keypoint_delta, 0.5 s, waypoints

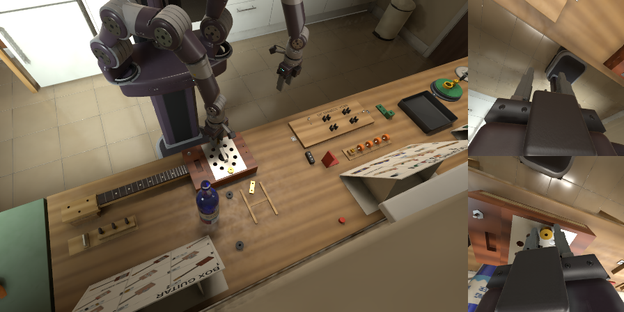R -31 874 583, 0 100 0, 60 0 80, 32. L 255 759 808, -1 100 1, -73 0 -69, 48. Base. Camera 948, 4 86 50, 100 -5 0

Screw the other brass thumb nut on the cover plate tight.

R500500499515500532487500469 L500500500
